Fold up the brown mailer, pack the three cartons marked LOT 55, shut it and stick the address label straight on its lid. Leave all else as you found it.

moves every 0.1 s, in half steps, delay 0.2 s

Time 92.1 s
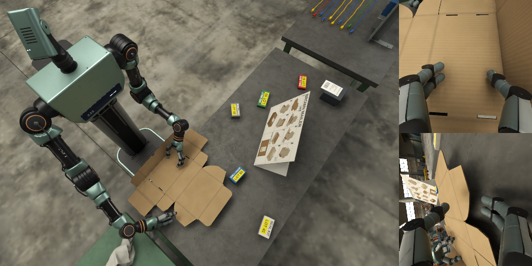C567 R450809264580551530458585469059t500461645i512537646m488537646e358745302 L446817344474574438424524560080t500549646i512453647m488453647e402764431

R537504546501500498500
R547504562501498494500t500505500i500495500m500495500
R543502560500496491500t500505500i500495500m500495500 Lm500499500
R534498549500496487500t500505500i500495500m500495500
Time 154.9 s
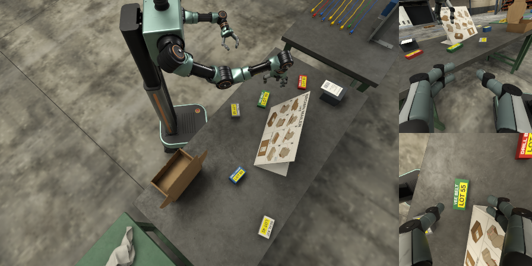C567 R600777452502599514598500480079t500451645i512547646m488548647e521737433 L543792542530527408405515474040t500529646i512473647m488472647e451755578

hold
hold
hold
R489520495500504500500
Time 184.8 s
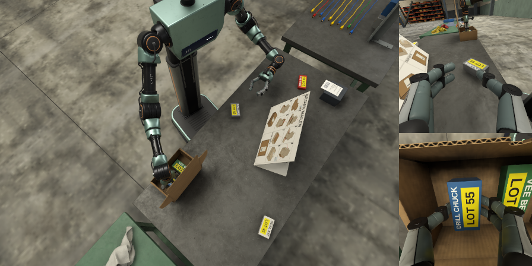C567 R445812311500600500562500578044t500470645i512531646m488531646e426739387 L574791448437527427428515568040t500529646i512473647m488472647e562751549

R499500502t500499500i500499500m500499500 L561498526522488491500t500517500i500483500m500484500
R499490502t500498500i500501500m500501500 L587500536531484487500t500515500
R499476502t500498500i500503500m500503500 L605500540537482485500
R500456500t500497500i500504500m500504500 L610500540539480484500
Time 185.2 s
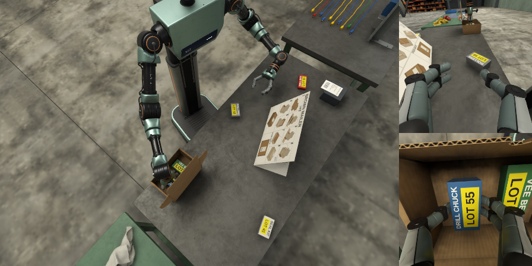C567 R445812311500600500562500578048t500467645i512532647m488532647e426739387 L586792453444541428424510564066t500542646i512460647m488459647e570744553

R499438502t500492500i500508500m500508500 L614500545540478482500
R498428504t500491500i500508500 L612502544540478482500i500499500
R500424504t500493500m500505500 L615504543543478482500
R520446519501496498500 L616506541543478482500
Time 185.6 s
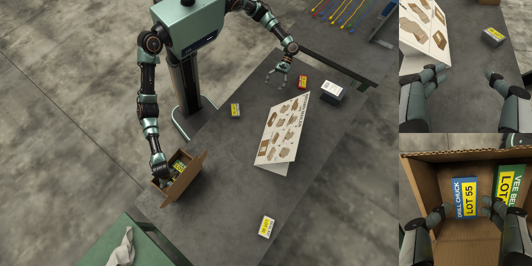C567 R445800311500600500562500578062t500461645i512539647m488539647e422739387 L610793462461567437416501554072t500545646i512456647m488456647e581733556

R540478536501494494500i500501500 L611508541540480482500
R551490549500492491500m500501500 L611512541542480483500
R555488551498492490500 L611514541543480482500
R549490545500494491500 L600518537540480482500
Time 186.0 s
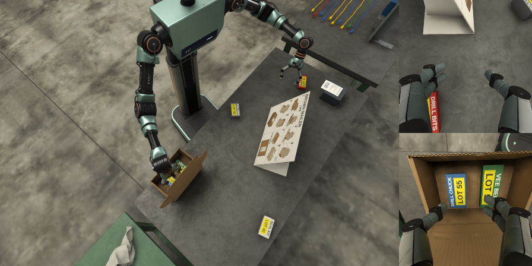C567 R453793317504600499559499581067t500457645i512542647m488541647e419741391 L636796471479588457408498540072t500545646i512456647m488456647e588732547

R538492535501496494500 L587522531535482484500
R520494519500496496500 L563528521529486488500
L538528513521492490500
L515518505512496495500
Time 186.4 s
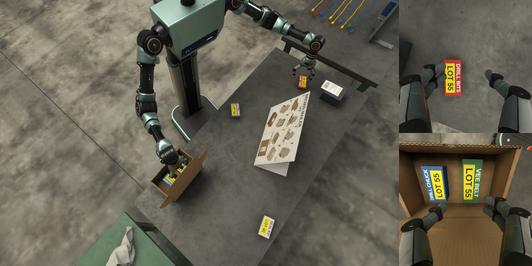C567 R462791325508600499556497583067t500457645i512542647m488541647e419745395 L656801479493597478404499527072t500545646i512456647m488456647e592735531

hold
hold
L496498503
R499498502 L501502503t500496500i500504500m500504500
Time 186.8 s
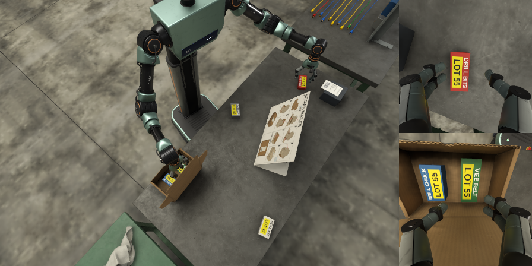C567 R461791324509600499555496583067t500457645i512542647m488541647e419744395 L658803479495598483403500525072t500545646i512456647m488456647e592736528

L511516510t500495500i500505500m500505500
L518534518t500495500i500505500m500505500
L518548518500498500500t500495500i500505500m500505500
L512554513t500495500i500505500m500505500
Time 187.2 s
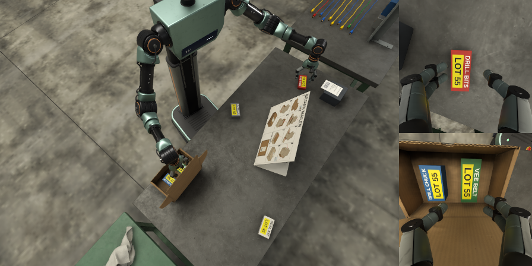C567 R461791325509600499555496583067t500457645i512542647m488541647e419744395 L661807481495598483403500525064t500541646i512460647m488460647e592735525

L505546507t500495500i500505500m500505500
L500534504t500495500i500505500m500505500
L496516503t500495500i500505500m500505500
L497504501t500495500i500505500m500505500
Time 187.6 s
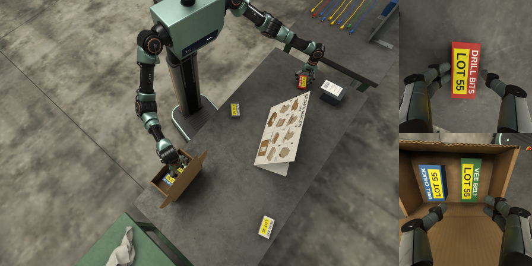C567 R462791324509600499555496583067t500457645i512542647m488541647e419744395 L663818483495598483403499524053t500535646i512466647m488466647e594735517

Lt500495500i500505500m500500499
Lt500497499i500502499m500503499
Lt500489497i500508498m500509498
Lt500483495i500514497m500514498
Lt500480494i500516496m500516497
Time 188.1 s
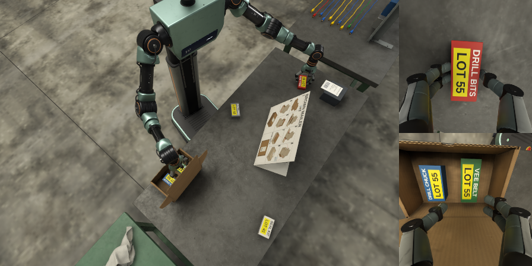C567 R461791325509600499555496583067t500457645i512542647m488541647e419744395 L663818483496598483403500524046t500531645i512469646m488468646e594735517

Lm500516497
Lt500480494
L496498503500500500500
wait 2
L485482495500486500500
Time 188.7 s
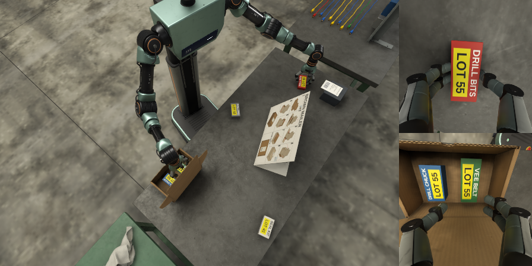C567 R461791324509600499555496583067t500457645i512542647m488541647e419744395 L663818483496599483403500524045t500530645i512469646m488469646e593735517

L471466487500474500500
L455456482498466499500
L441454474498458499500
L428458465499454502500
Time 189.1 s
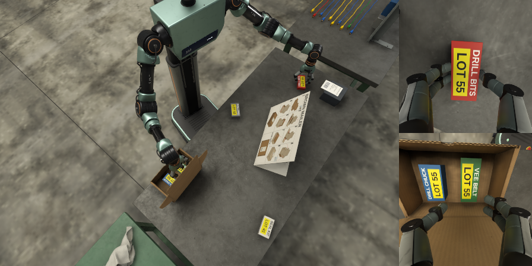C567 R462791325508600499555496583067t500457645i512542647m488541647e419744395 L658813481499599483400501508044t500531645i512469646m488469646e589739528

L417460460499448502500
L408460455499440502500
L399460451499436502500i500511498m500519495
L400464449498438499500
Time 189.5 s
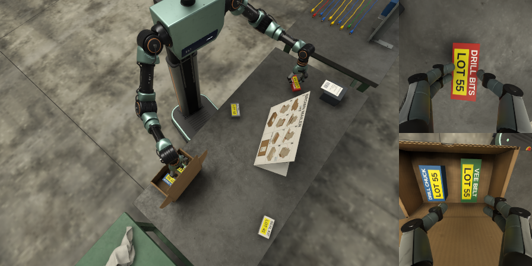C567 R461791325508600499555496583067t500457645i512542647m488541647e419744395 L640805472506599484405500470042t500529645i512473645m488468647e582742539

L400466449500438500500
L400468449499436502500
L406470455499440502500
L412472457499444502500
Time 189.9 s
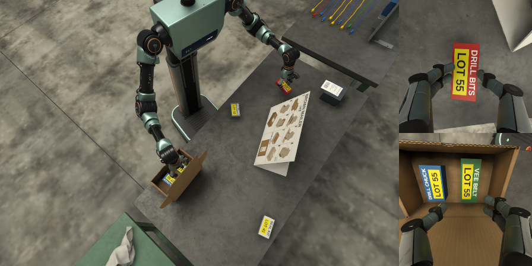C567 R461791325508600499555496583067t500457645i512542647m488541647e419744395 L619798462513598488428501430042t500529645i512473646m488468647e571751536

L431478465500454500500
L442484473500464500500
L467490485500480500500
L488494496
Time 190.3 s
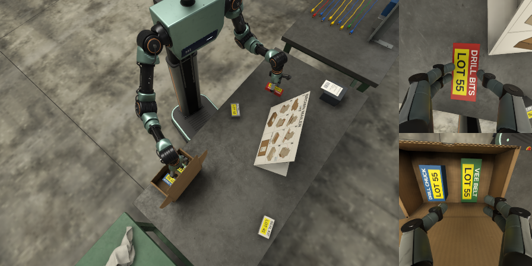C567 R461791324509600499555496583067t500457645i512542647m488541647e419744394 L605794454516598492455500411042t500529645i512473646m488468647e559759526

hold
L501498503499500502500
hold
hold
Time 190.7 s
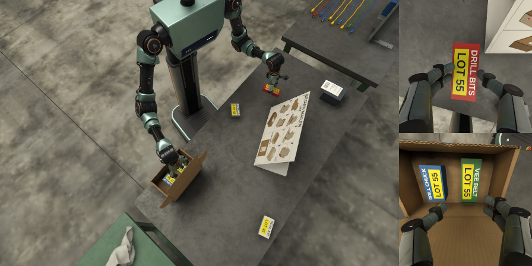C567 R461791324509600499555496583067t500457645i512542647m488541647e419744395 L602794453516598493460500408042t500529645i512473646m488468647e553761521

hold
B500497499
B499491497
B499482496
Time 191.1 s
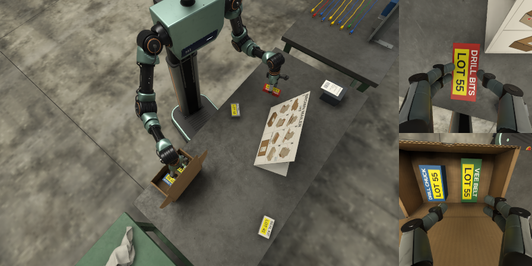C567 R461791324508600499556496583067t500457645i512542647m488541647e418744394 L602794453515599493460500408042t500529645i512473646m488468647e554761521

B498474494
L492494498501500498500 B498466491
B497461489
B497454487
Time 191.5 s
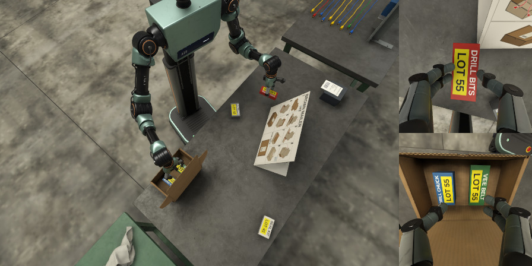C567 R449791319508600499557496582067t500457645i512542647m488541647e408744390 L593794445515599493458500409042t500529645i512473646m488468647e545761514

B496447486
B496442485
B495439483
B495434482
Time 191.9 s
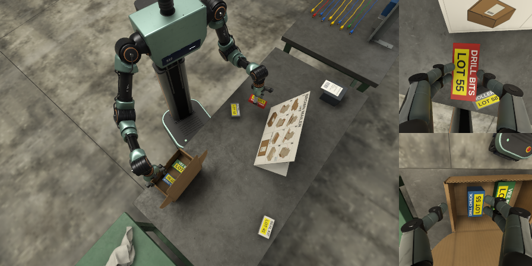C567 R424791309508600498560496580067t500457645i512542647m488541647e385744381 L572794429515599492454500411042t500529645i512473646m488468647e527761500

B495430481
B495430481
B494428480
B494429481
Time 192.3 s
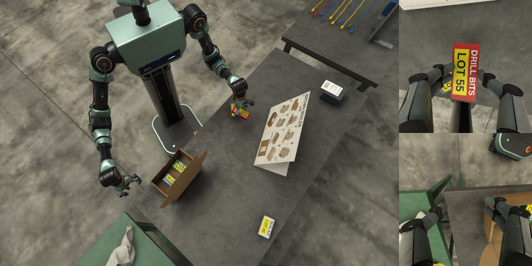C567 R388791296508600498565496576067t500457645i512542647m488541647e353744371 L542794407515599492449500414042t500529645i512473646m488468647e502761481

B494430481
B494429481
B495433482
B495437483
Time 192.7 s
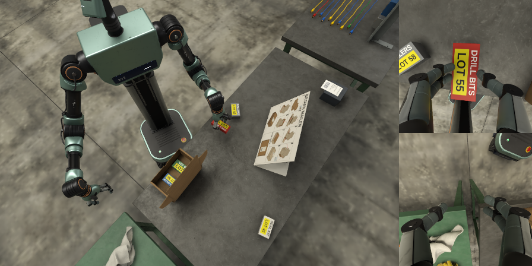C567 R350791286508600498569496572067t500457645i512542647m488541647e320744362 L511794388514599491445500417042t500529645i512473646m488468647e475761464

B496439483
B496445485
B496451487
B497458489
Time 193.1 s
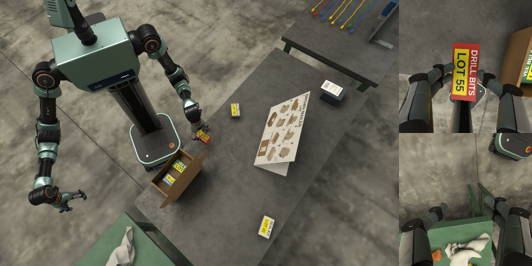C567 R317791278508600497573496569067t500457645i512542647m488541647e292744356 L483794372514599490441500420042t500529645i512473646m488468647e451761450

B498463490
B498471492
B498479494
B499487496
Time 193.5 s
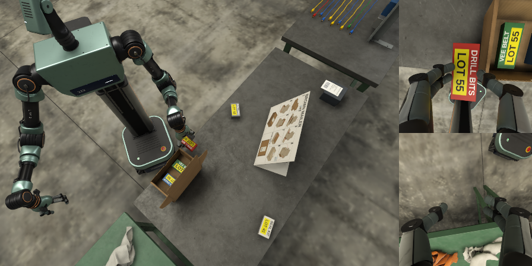C567 R297791274508600497574496567067t500457645i512542647m488541647e274744353 L466794364514598490438501421042t500529645i512473646m488468647e437761442

B500494499
hold
hold
hold
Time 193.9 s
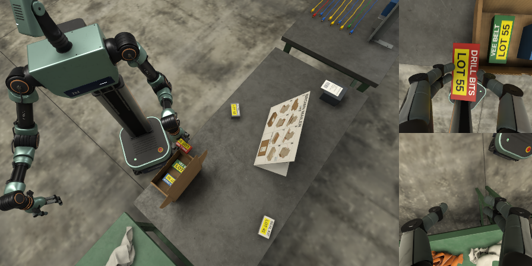C567 R293791274508600497575496566067t500457645i512542647m488541647e270744352 L462794362514598490438500422042t500529645i512473646m488468647e433761441

hold
hold
L494496477
L491496451
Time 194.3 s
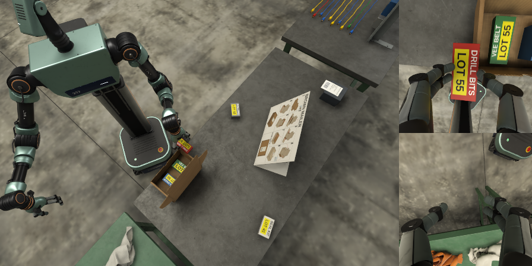C567 R293791274508600497575496566067t500457645i512542647m488541647e270744352 L462794362514599490438500422042t500529645i512473646m488468647e433761441

L488496427
L485498416
L484498418
L485496425
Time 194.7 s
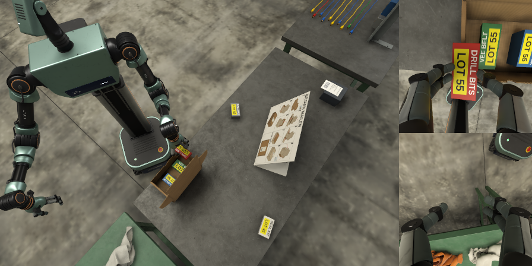C567 R294791274508600497575496566067t500457645i512542647m488541647e270744352 L460794348514599490438501422042t500529645i512473646m488468647e426761424

L488496440498500499500t500483495i500511497m500518495
L491496460m500521495
L497496480t500486496m500523494
Li500503500m500525493
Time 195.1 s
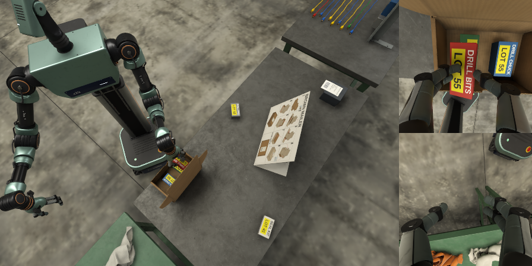C567 R293791274508600497575496566067t500457645i512542647m488541647e270744352 L458794335514599490438501422028t500522643i512485643m488468647e422759413

L501498503
hold
Lt500486496i500501500m500526493
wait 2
L503496504i500501500m500527492
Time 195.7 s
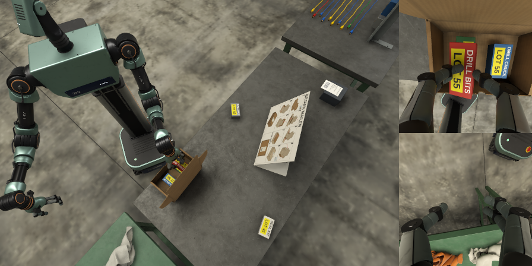C567 R293791274508600497575496566067t500457645i512542647m488541647e270744352 L457794333514598489438500422026t500521644i512489643m488468648e421758411

hold
hold
hold
L505508496505500496500
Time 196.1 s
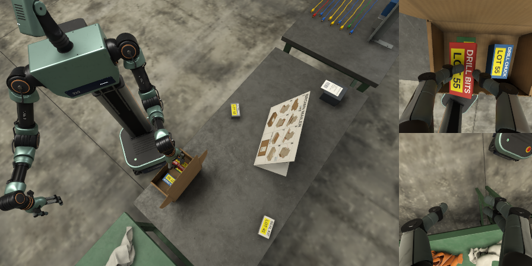C567 R293791274508600497575496566067t500457645i512542647m488541647e270744352 L458794333514598489438500422025t500521644i512490643m488467648e421758411

L507516490510500489500
L505522489512500486500
L501526489513500484500
L499528493513500484500
